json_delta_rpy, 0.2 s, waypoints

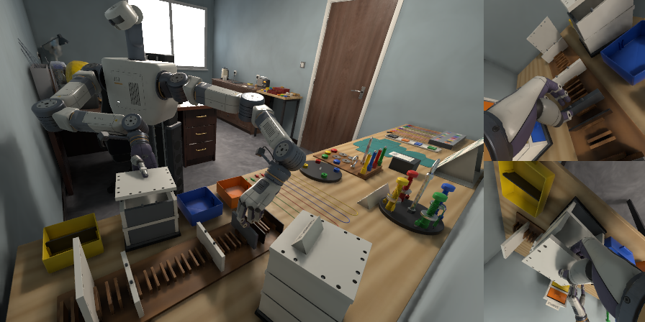R 486 331 956, 68 74 3, 4 0 -100, 5, tips 11 38 124, 22 58 126, 4 58 127, -12 68 122, -28 71 109. L 459 662 877, 0 0 -100, -78 62 0, 17, tips 15 -31 125, 23 -63 125, 6 -63 126, -10 -40 66, -21 -39 59. Base. Camera 956 738 1314, -87 -21 -44, -27 96 8

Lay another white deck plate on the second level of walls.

{"right": {"position": {"x": 0.2, "y": -0.4, "z": -9.9}, "rotation": {"roll": 0.6, "pitch": 0.4, "yaw": 1.8}, "grip": 0.00, "thumb": {"thumb_x": 0.7, "thumb_y": 16.9, "thumb_z": -6.0}, "index": {"index_x": -0.7, "index_y": -4.9, "index_z": -1.8}, "middle": {"middle_x": 0.3, "middle_y": -11.1, "middle_z": -5.5}, "ring": {"ring_x": 0.0, "ring_y": -0.1, "ring_z": 0.0}, "little": {"little_x": 0.1, "little_y": -0.1, "little_z": 0.0}}, "left": {"position": {"x": -0.1, "y": -0.3, "z": 0.2}, "thumb": {"thumb_x": 0.0, "thumb_y": 0.2, "thumb_z": -0.1}, "index": {"index_x": -0.1, "index_y": -0.3, "index_z": 0.2}, "middle": {"middle_x": 0.0, "middle_y": 0.1, "middle_z": 0.0}, "ring": {"ring_x": 0.0, "ring_y": 0.2, "ring_z": -0.1}, "little": {"little_x": 0.3, "little_y": 0.0, "little_z": 0.1}}}
